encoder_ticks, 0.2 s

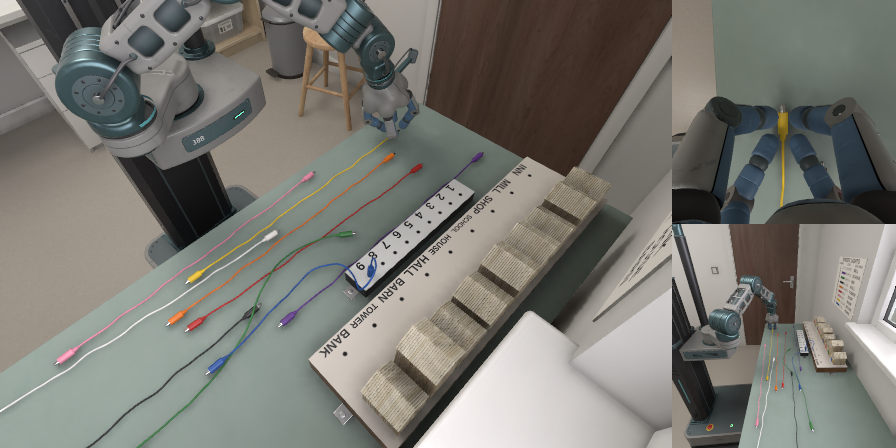R joints 47 -106 51 83 -10 28 114, 406 365 781, 2 34 -94, 65 -72 -24, 23, tips 0 -21 157, 20 0 158, 0 21 157, -21 0 158. Torso joints 552. Camera 841 -270 1404, -43 41 -80, 74 68 -5
2583,844,2633,2987,1934,2366,3348,23,0,-21,157,20,0,158,0,21,157,-21,0,158,552

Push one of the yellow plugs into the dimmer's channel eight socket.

2573,848,2652,2978,1938,2353,3351,23,0,-21,157,21,0,158,0,21,158,-21,0,158,552
